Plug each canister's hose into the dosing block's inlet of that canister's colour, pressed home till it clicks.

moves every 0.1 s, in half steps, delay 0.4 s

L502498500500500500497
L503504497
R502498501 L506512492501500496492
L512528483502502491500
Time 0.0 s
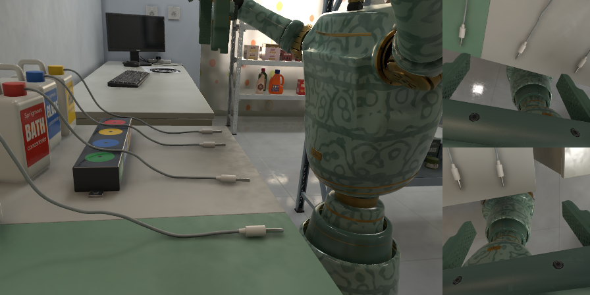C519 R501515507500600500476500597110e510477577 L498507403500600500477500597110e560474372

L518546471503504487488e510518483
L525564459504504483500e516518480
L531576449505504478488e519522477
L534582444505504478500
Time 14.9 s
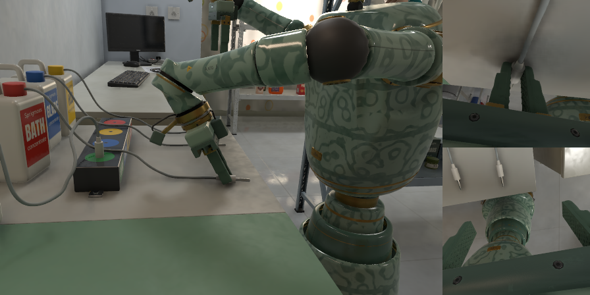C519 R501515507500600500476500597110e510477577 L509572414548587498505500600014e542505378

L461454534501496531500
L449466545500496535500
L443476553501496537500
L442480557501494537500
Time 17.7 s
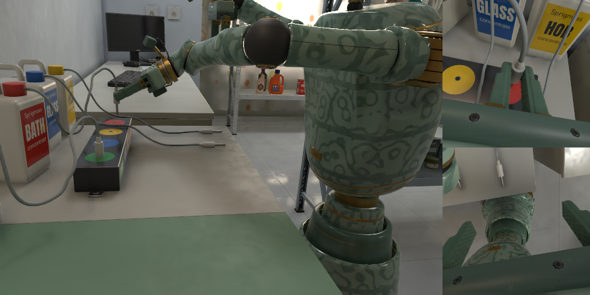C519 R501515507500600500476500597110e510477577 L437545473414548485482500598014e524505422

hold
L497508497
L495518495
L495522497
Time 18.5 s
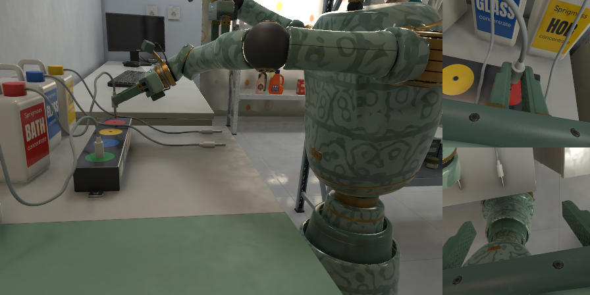C519 R501515507500600500476500597110e510477577 L436548472414548485482500598014e524507423

L502542500500500500500
L502542500
L502548500e499516506
L502536500
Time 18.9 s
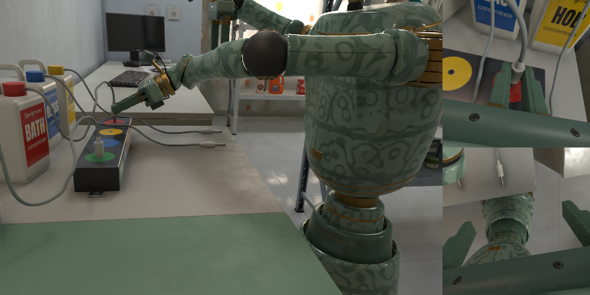C519 R501515507500600500476500597110e510477577 L435554472413547485482500598014e524510424

hold
L502530500
hold
hold
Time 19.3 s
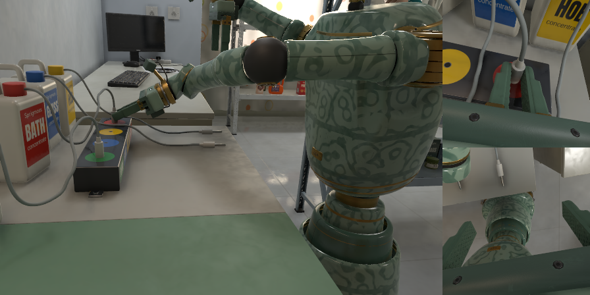C519 R502515507500600500476500597110e510477577 L435558472412544484482499598014e524514424

L502522500
L502514500
L502504500
L502496500
L502494501
hold
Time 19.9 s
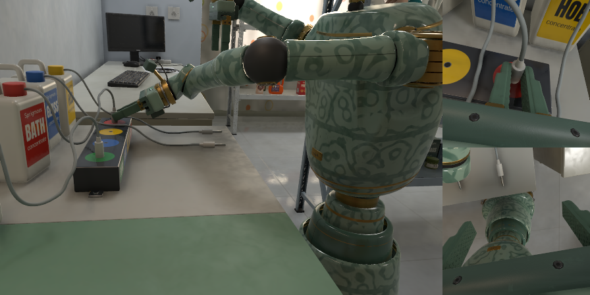C519 R501515507500600500476500597110e510477577 L435558472412545484482499598014e524514424

hold
hold
L502494500498500500526
hold
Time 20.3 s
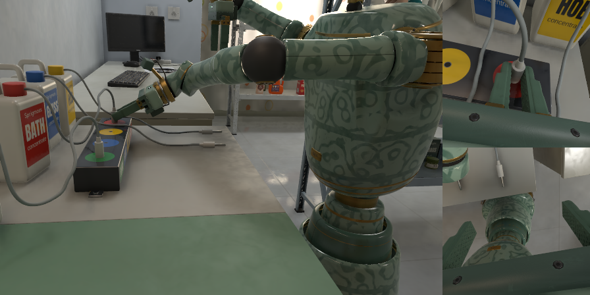C519 R501515507500600500476500597110e510477577 L435558472414548485482499598014e524513424

hold
hold
L502502500
hold
hold
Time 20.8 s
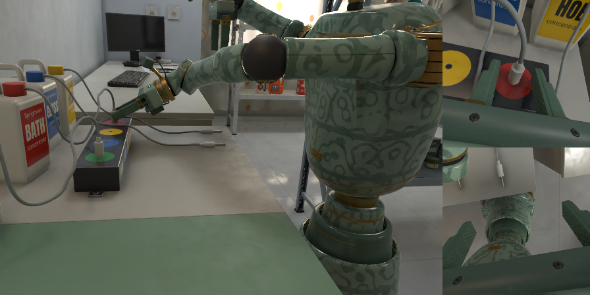C519 R501515507500600500476500597110e510477577 L435557472413548484482500598040e524512424

hold
hold
hold
L509494502501500498500
L519490503502500493500
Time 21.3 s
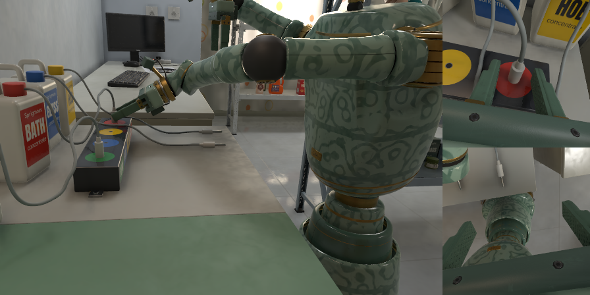C519 R501515507500600500476500597110e510477577 L436557472413548484482500598040e524512424

L536484505502500485500
L547478507504500476500e502466481
L553480506507500469500e503462481
L556486501505500464500
L553492497507502461500
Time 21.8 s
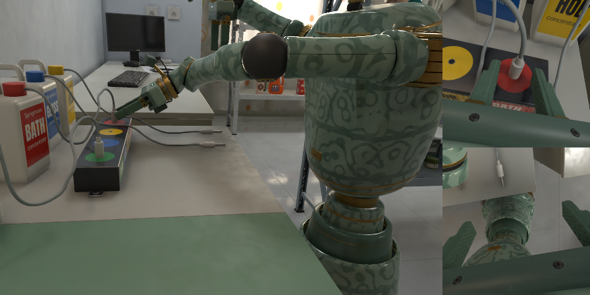C519 R501515507500600500476500597110e510477577 L438556473415551485482500598040e524511423

L550496496506502459500
L548498494506502459500
L548500494507500461500
L548500494507500461500
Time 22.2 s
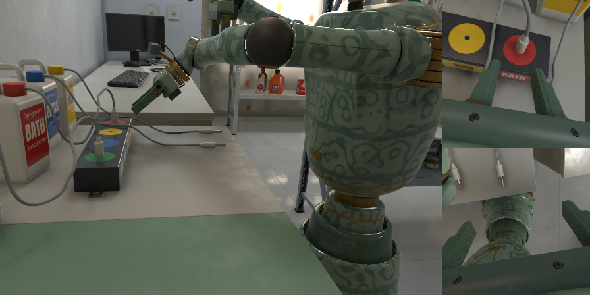C519 R501515507500600500476500597110e510477577 L450552474429570488483500599040e525505419

L548500494507502461500
L548502494506502459500
L548502494506502459500
L550504496506502459500
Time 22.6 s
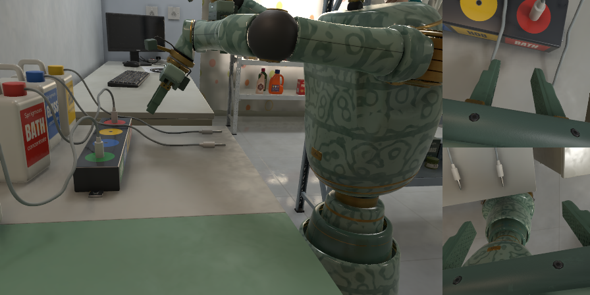C519 R501515507500600500476500597110e510477577 L460552472452588492484500599040e526501416

L550506494505500462500
L552508493505500462500
L552508493505502460500
L552510493505502460500
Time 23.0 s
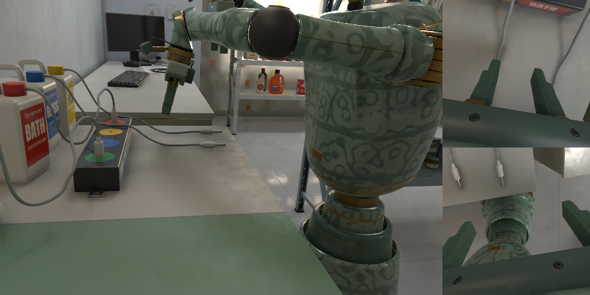C519 R501515507500600500476500597110e510477577 L470552471480598498487500599040e526500415

L552514493505502462500
L554518493505502462500
L551520491505502462500
L546522493504500466500
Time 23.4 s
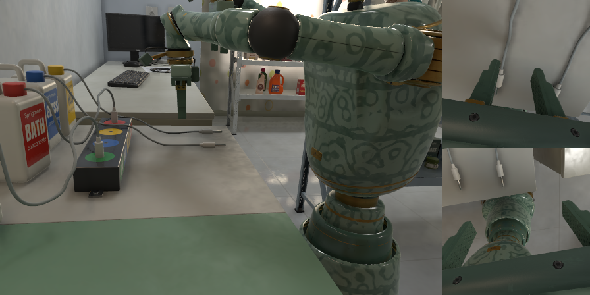C519 R501515507500600500476500597110e510477577 L481554469509600501488500599040e526500415

L538522495502500473500
L528516495502500481500
L518510498501500489500
hold
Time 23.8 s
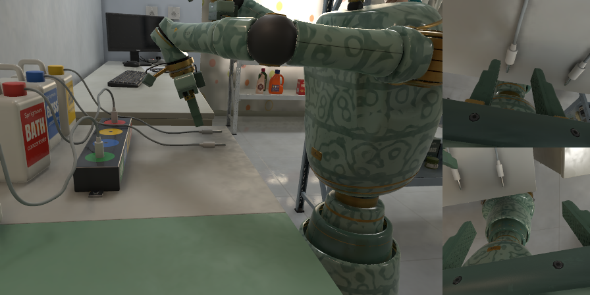C519 R501515507500600500476500597110e510477577 L492558468537593504489500599040e525503416

hold
hold
L502510500500502500500
L501522498
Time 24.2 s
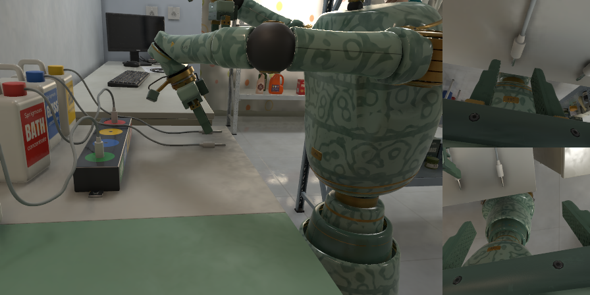C519 R501515507500600500476500597110e510477577 L498562467548588505489500599040e525507416

L501534498
L501540498
L502536500
L502524500
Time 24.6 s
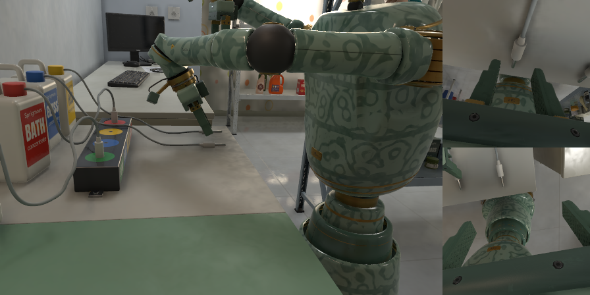C519 R501515507500600500476500597110e510477577 L498564467548588505490500600040e525507416

L500512500
hold
hold
L502498501500500500460
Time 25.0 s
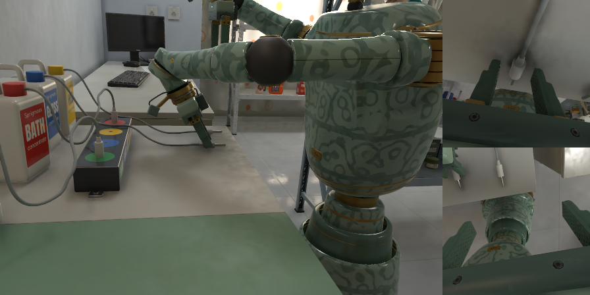C519 R501515507500600500476500597110e510477577 L498571466548587505490500599040e525513416

hold
hold
hold
hold
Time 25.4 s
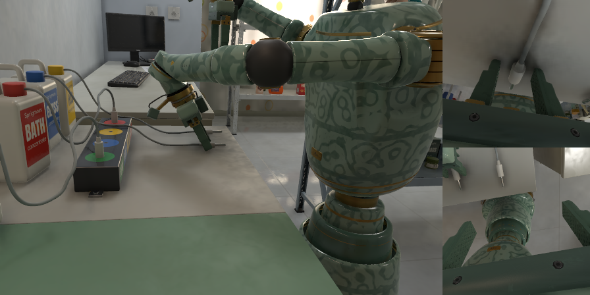C519 R501515507500600500476500597110e510477577 L498572466548588505490500599040e525514416

hold
L498488499499500502500
L496476499498500509500
L491462496498500517500
L484452492497500523500
L473450484497500530500
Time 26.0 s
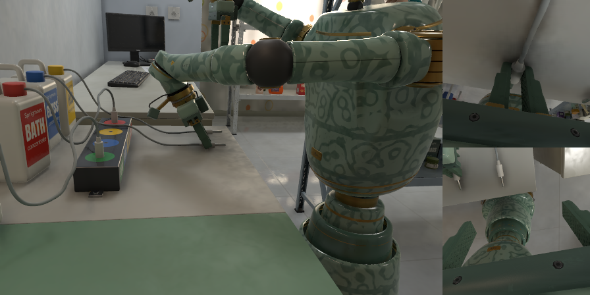C519 R501515507500600500476500597110e510477577 L498572466548588505490500599014e525514416

L466456479498500533500
L462466472496498536500
L459472469495498538500
L457478467495498538500
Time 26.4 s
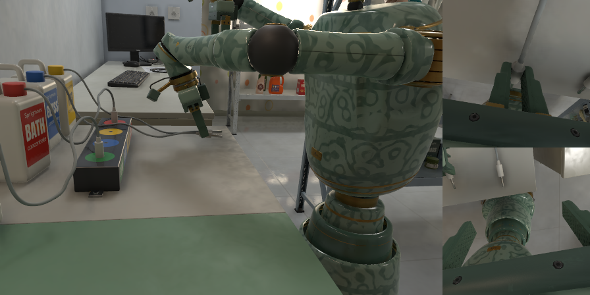C519 R501515507500600500476500597110e510477577 L495564465535594503490500599014e526508412

L457478467495498538500
L459480467495498538500
L459480467495498538500
L456478465495498538500
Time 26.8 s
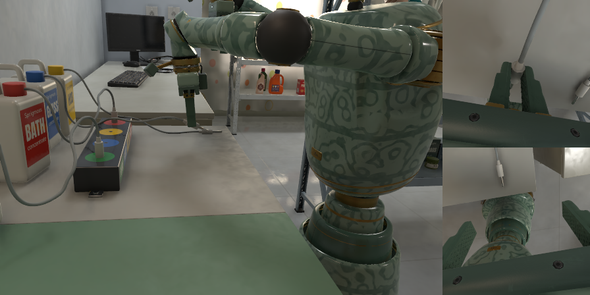C519 R501515507500600500476500597110e510477577 L486556459508600501489500599014e528502404

L456478465495498538500
L457480467495498538500
L457480467493498539500e514518472
L455480468493498539500
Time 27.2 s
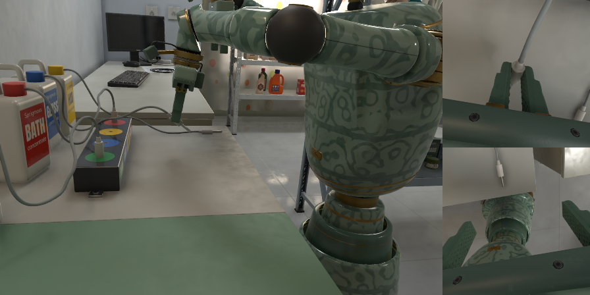C519 R501515507500600500476500597110e510477577 L476552451479598497487500599014e531500396

L455482466493498539500
L455486466493498539500
L453490468493498539500
L451494469493498539500
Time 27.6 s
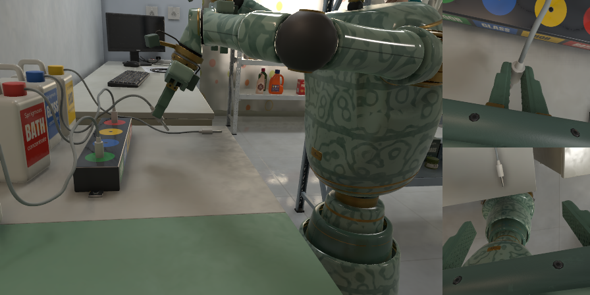C519 R501515507500600500476500597110e510477577 L466548444452587493485500599014e535502390

L452496471493500539500
L455500474494500534500
L462504480495500528500
L474504486497500519500
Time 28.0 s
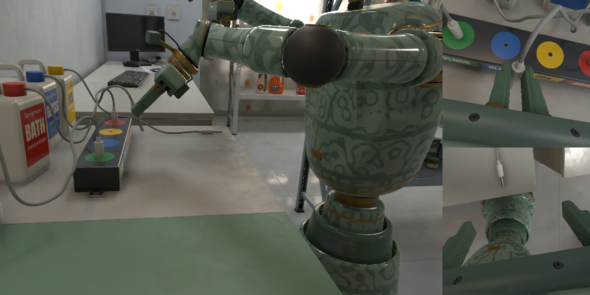C519 R501515507500600500476500597110e510477577 L456545437429570488483500599014e537507385

L485502491497498513500
L495502497
hold
L500498500
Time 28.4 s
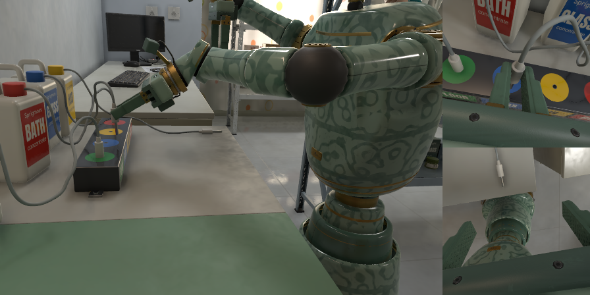C519 R501515507500600500476500597110e510477577 L446546432415551485483500599014e538514384

hold
hold
L493502498
L484508496
